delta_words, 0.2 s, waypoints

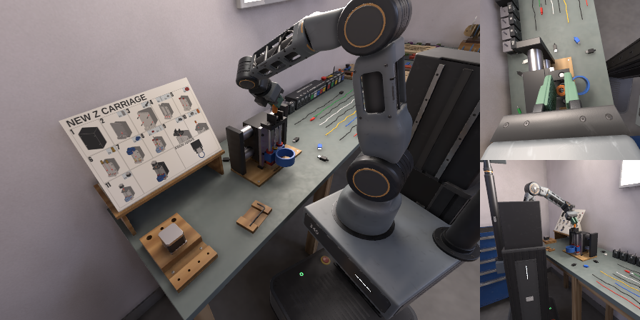R 102 340 782, 50 71 50, 70 1 -71, 18. Base. Camera 637, -5 61 79, 100 8 0

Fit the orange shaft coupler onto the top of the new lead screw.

R right 4 down 16 away 4 close 18 B500500500
